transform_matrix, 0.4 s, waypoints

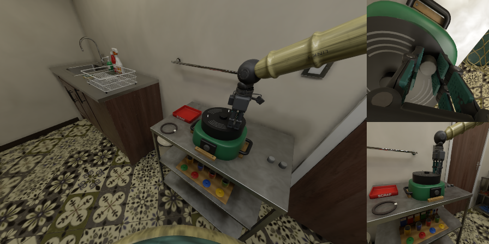R 629 -163 178, 0 1 -100, -96 29 0, 27. Camera 136 11 529, 79 11 -60, 14 -99 0
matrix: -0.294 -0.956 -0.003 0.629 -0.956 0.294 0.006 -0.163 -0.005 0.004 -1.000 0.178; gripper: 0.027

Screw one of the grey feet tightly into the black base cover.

matrix: -0.605 -0.796 -0.002 0.629 -0.796 0.605 0.002 -0.163 -0.001 0.002 -1.000 0.178; gripper: 0.043
